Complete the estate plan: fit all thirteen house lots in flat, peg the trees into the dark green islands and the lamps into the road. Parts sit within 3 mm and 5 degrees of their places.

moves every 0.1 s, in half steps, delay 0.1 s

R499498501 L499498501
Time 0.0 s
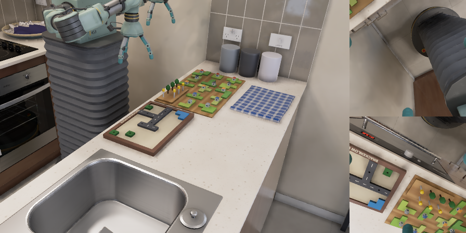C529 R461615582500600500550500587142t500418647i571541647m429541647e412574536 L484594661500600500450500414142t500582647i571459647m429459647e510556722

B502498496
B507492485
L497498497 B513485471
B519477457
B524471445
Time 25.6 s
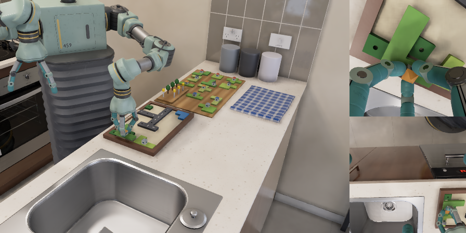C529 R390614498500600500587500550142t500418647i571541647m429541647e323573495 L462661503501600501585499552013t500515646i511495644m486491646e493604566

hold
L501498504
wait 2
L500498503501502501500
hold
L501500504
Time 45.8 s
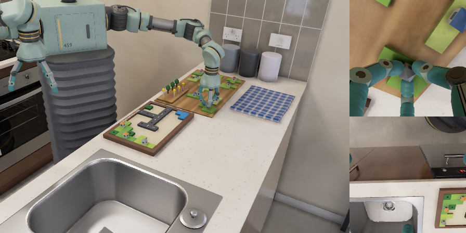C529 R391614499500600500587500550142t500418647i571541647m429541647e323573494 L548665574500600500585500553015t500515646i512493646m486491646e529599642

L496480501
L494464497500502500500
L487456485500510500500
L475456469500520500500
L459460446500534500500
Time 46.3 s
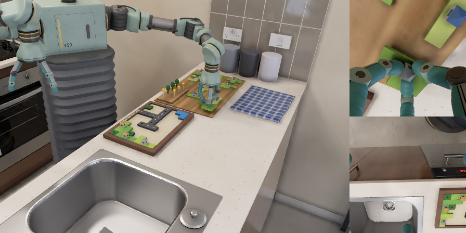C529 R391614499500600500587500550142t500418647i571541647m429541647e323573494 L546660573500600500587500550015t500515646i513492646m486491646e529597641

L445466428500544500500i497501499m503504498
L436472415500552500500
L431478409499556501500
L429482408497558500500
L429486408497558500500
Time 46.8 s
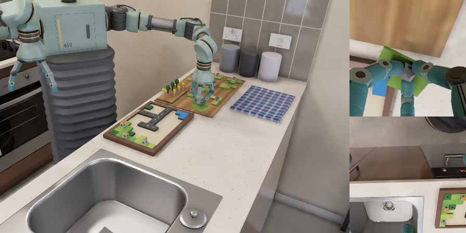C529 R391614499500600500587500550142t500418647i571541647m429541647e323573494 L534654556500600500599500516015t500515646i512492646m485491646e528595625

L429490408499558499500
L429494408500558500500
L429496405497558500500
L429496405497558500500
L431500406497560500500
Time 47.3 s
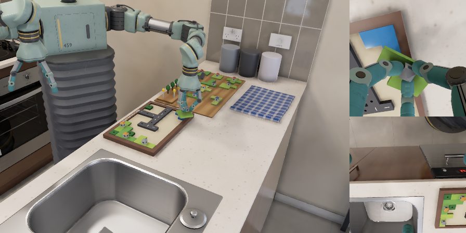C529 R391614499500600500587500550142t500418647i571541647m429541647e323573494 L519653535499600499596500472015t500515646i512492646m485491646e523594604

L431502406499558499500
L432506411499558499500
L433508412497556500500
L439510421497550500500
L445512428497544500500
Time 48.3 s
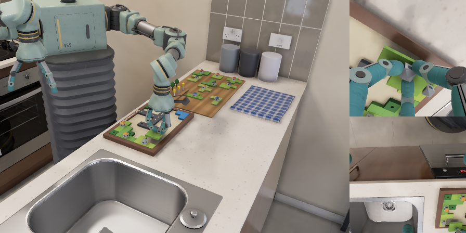C529 R390614498500600500587500550142t500418647i571541647m429541647e323573494 L495659503499600498556499417015t500515646i512493646m485491646e504595574

L497506500
hold
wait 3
L501498504
L503498506i499500500m504505498
hold
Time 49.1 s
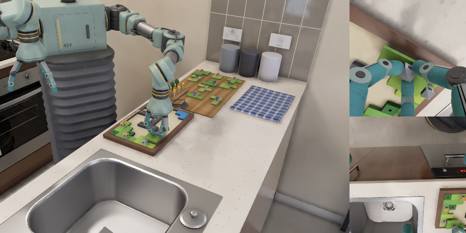C529 R390614498500600500587500550142t500418647i571541647m429541647e323573495 L495660502499600498555499416015t500515646i512493645m485491646e504596574

hold
hold
L500498503503506500500
L500498503503510500500
L500500503503508500500
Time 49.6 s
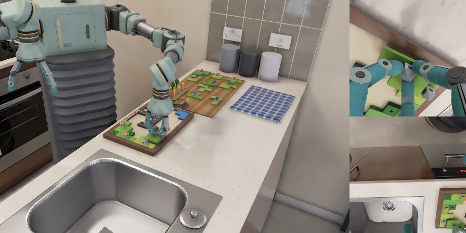C529 R390614498500600500587500550142t500418647i571541647m429541647e323573494 L495661502498600499552500415016t500515646i513492646m485491646e504595573

hold
L501502504
L500504506
L498506504
L500508503
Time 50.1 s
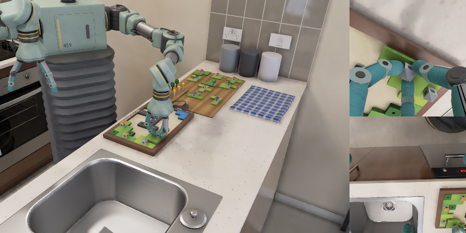C529 R390614498500600500587500550142t500418647i571541647m429541647e323573494 L495662502498600500551501414016t500515646i513492646m485491646e503596573

L499510501
L499510499
hold
hold
hold
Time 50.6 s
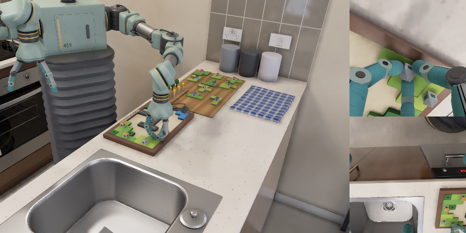C529 R390614498500600500587500550142t500418647i571541647m429541647e323573494 L495664502498600500551501414016t500515646i513492646m485491646e503597572

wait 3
L498500504
hold
Li498502499m504504498
Lm505504498
Lt500495498i497502498m505505497
Li496502498m506505497
Lt500496499i497502499m504504498
Lt500499500i499500500m501501500
Lt500501500i501499500m499500500
Lt500502500i502499500m498499500
Lt500503500i504498500m497498500
Lt500505500i505498500m496498500
Lt500507500i506497501m495497500
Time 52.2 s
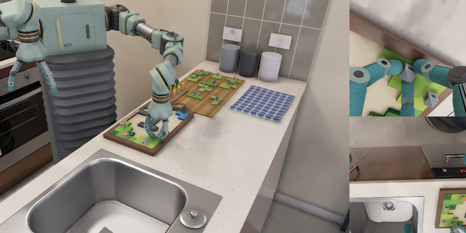C529 R390614498500600500587500550142t500418647i571541647m429541647e323573494 L495664502498600500551501414022t500519647i515491646m483490646e503597573

Lm494497501
Li504497501m495497501
Li504497501
Li504498501
Li504498501
hold
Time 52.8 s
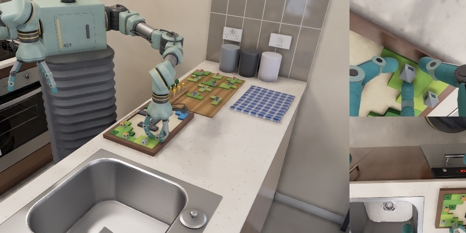C529 R390614498500600500587500550142t500418647i571541647m429541647e323573494 L495664502498600500551501414033t500524646i520488646m477487647e503597572

Lm499500500
Li503499501m500501500
Lm501501500
hold
L500492503i502499501m502501500
L501476504
L504462510
L516454529500502500500i499501500
L531456555500504500500i498501499
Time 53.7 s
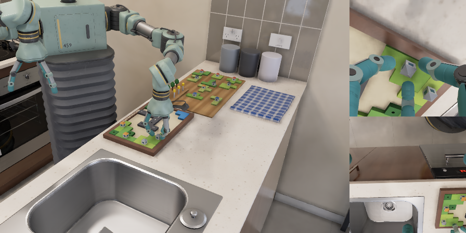C529 R390614498500600500587500550142t500418647i571541647m429541647e323573494 L496659503499600500551501414034t500524646i523487647m479488647e504594574

L551464586500508500500
L566470611500510500500
L576476628501512501500
L580480635501512501500
L581484637500512500500
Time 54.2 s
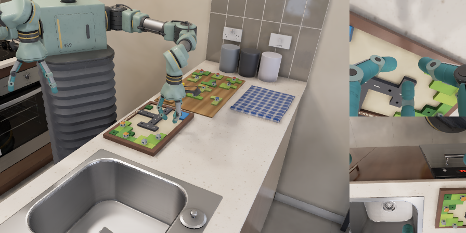C529 R391614499500600500587500550142t500418647i571541647m429541647e323573495 L508653523499600500545500411032t500524646i521488646m479488647e517590591

L580488638500512500500
L580490638500514500500
L580492638500514500500
L580494635500512500500
L580496635501512499500
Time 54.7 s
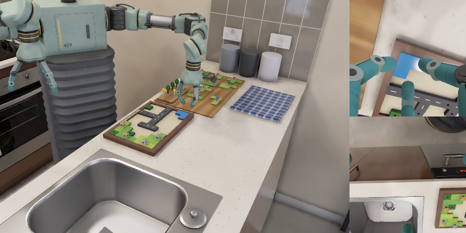C529 R391614499500600500587500550142t500418647i571541647m429541647e323573494 L529651556499600499535500406032t500524646i521488646m479488647e529587627

L580496635501512499500
L579496637501514499500
L580496635500512500500
L579498637500512500500
L580500635501512499500
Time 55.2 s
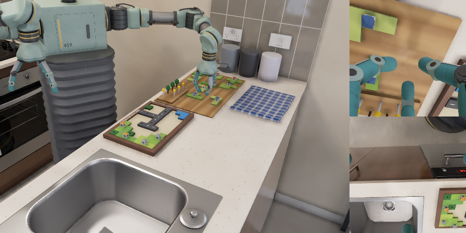C529 R391614499500600500587500550142t500418647i571541647m429541647e323573494 L547651586499600499526500403032t500524646i521488646m479488647e528587654

L580500635501514499500
L580502635501514499500
L579502637501512499500
L579504637501512499500
L579504637501512499500
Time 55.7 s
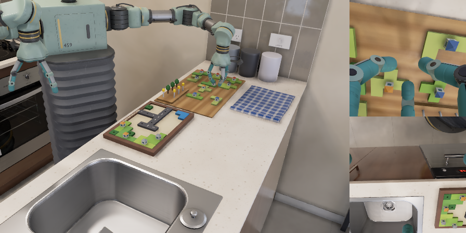C529 R391614499500600500587500550142t500418647i571541647m429541647e323573494 L566652616499600500517500401032t500524646i521488646m479488647e523588671

L579506634501514499500
L576508631500514497500
L572510624500512497500
L564512612501510499500
L555512596501510499500
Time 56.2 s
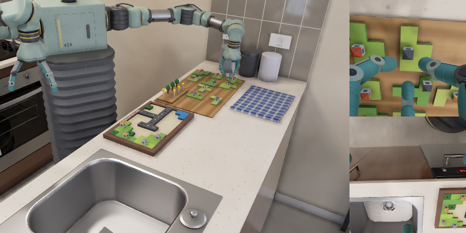C529 R391614499500600500587500550142t500418647i571541647m429541647e323574494 L583655644500600500508500400032t500524646i521488646m479488647e521588676

L545514578501508499500
L533516560500506497500
L521516541
L509508522
hold
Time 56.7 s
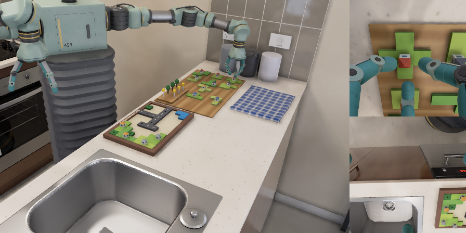C529 R391614499500600500587500550142t500418647i571541647m429541647e323574494 L591659656500600500503500400032t500524646i521488646m479488647e522589672

L499498501500500500500
hold
hold
hold
hold
hold
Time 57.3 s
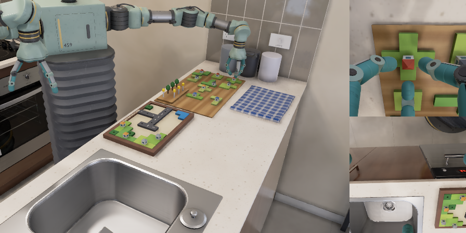C529 R391614499500600500587500550142t500418647i571541647m429541647e323574494 L591659656500600500503500400032t500524646i521488646m479488647e523590671

L494494500
L493494498
hold
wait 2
L499506501500502500500
L499514501
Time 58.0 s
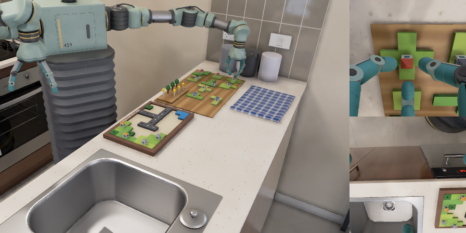C529 R391614499500600500587500550142t500418647i571541647m429541647e323574494 L591659656500600500503500400032t500524646i521488646m479488647e523590671

L499522501
L499522501t500496500i497502500m504502500
L499518501t500490500i491505500m505502500
L496512501t500495500m505502500
Lt500495500i496502500m505503500
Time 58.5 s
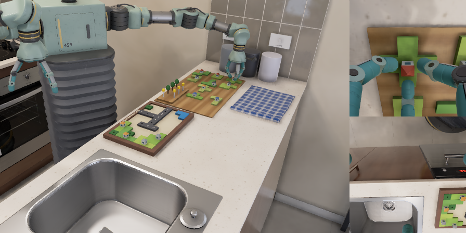C529 R391614499500600500587500550142t500418647i571541647m429541647e323574494 L591664656500600500503500400022t500518647i517490647m482490647e523591669

Lt500499500m503502500
Lt500495498i496503498m504502498
Li495503497m503502497
Lt500495498i494504497m504503497
Lm504503498
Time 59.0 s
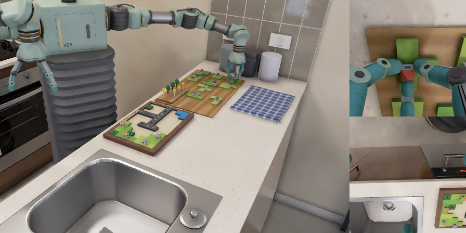C529 R391614499500600500587500550142t500418647i571541647m429541647e323574494 L591665656500600500503500400017t500516646i514491646m486491646e523591670

hold
L497494500t500495498i495504498
L497478500
L496460498i495505498
L489446491
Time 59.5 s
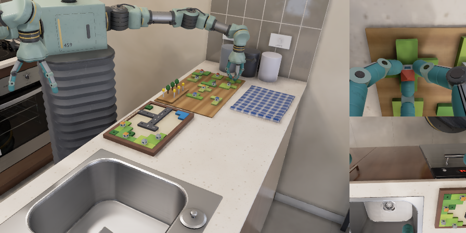C529 R391614499500600500587500550142t500418647i571541647m429541647e323574494 L591664656500600500503500400016t500516646i514491646m486492646e523591670

L478446479i495505497m505503498
L458454451
L440462428t500494498i494505497
L421470402
L409474388
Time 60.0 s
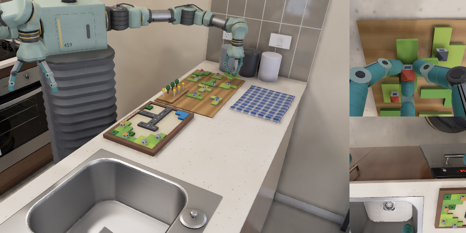C529 R391614499500600500587500550142t500418647i571541647m429541647e323574494 L584654647500600500503500400016t500516647i514492647m486492646e520588678

L402480381499500499500
L399484378t500494497
L399488378
L401490377499502501500
L401492377
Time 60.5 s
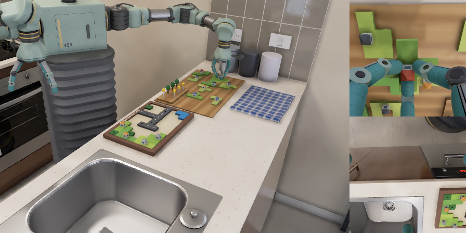C529 R391614499500600500587500550142t500418647i571541647m429541647e323574494 L565651623501600500502500400016t500515646i514492647m486492646e520588678

Re503502500 L401494377e528494436
L399496378
L399494378
L399496378i494506496
L399498378
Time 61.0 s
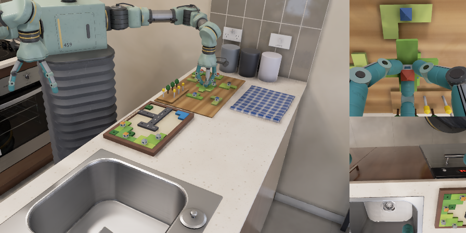C529 R391614499500600500587500550142t500418647i571541647m429541647e323574494 L541650593501600500502500400016t500515646i514492647m486492646e527587660

L402500378499502499500
L402502378
L402502378e509502367
L399502378e501504361
L399502378e491506359
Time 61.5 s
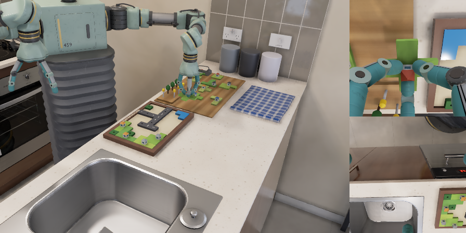C529 R391614499500600500587500550142t500418647i571541647m429541647e323573494 L520651566502600500501500400016t500515646i514492646m486492646e529587632

L401506379e481510358
L401506379497500500500e471508359
L401508379e460508358
L402510381e450514362
L405512384
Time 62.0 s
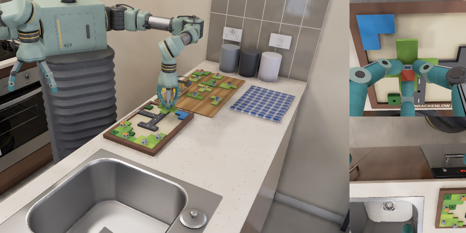C529 R391614499500600500587500550142t500418647i571541647m429541647e323574494 L500653541502600499501499400016t500515646i514492646m486492646e525588607

L413512393
L422516406499502499500
L436516421
L448518437
L464520457
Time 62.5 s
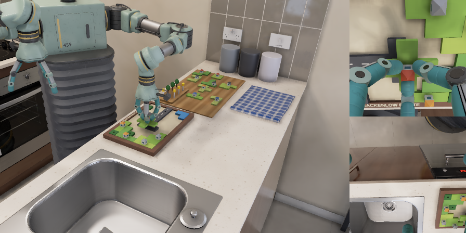C529 R390614498500600500587500550142t500418647i571541647m429541647e323573494 L481656518502600499500499400016t500515646i514492646m486492646e511591582

L477522475
hold
L496506498
hold
hold
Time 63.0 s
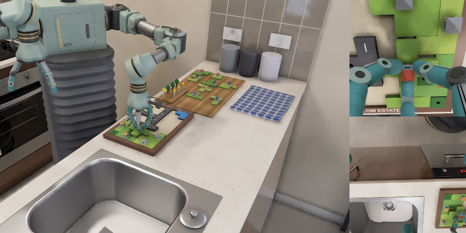C529 R390614498500600500587500550142t500418647i571541647m429541647e323573494 L476660511503600499500499400016t500515646i514492646m486492646e506594575

hold
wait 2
L503498503
L505498506
hold
hold
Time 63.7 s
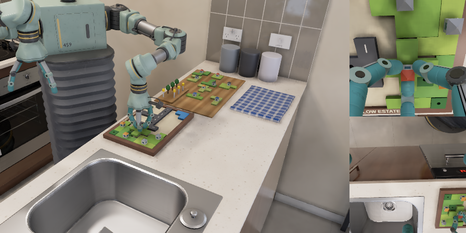C529 R390614498500600500587500550142t500418647i571541647m429541647e323573494 L477661512503600499500499400016t500515646i514492646m486492646e506594576

hold
L500498503500498503500
L500502503m504503498
L500504503500498503500
L500504503
L500506503
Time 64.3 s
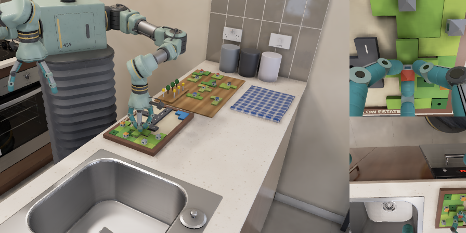C529 R390614498500600500587500550142t500418647i571541647m429541647e323573494 L477661512501600499501499400016t500515646i514492646m486492646e506595576

L500508503
L500510503
L500510503
L500506503
hold
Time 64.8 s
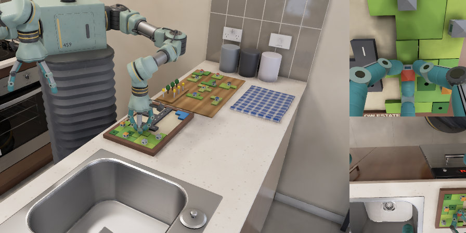C529 R390614498500600500587500550142t500418647i571541647m429541647e323573494 L477664512501600499501499400016t500516646i513492646m486492646e506597576

hold
Lt500495498i496505498m503502499
Lt500498499i499502499m501501499
L500498503t500501500i501500500m499500500
Lt500502500i502499500m498499500
Lt500503500i503498500m497498500
Lt500504500i503498500m496498500
Lt500506500i504497500m496497500
Li504498500
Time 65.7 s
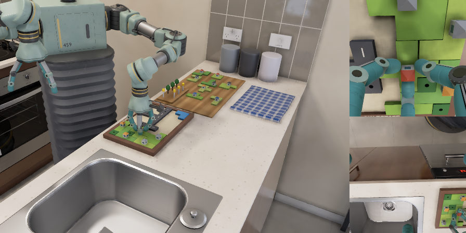C529 R390614498500600500587500550142t500418647i571541647m429541647e323573494 L477664512501600499501499400024t500520647i517490646m482490646e506597576

hold
Lm499499500
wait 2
L500480503
L501462507
L512452522500496500500
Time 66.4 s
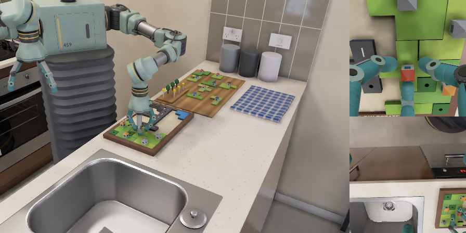C529 R390614498500600500587500550142t500418647i571541647m429541647e323573494 L477663512501600499501499400031t500524646i521488646m480488646e506595576

L523452544500494500500
L543460574500490500500
L559466598500488500500
L571474619501484501500
L578478630501482501500
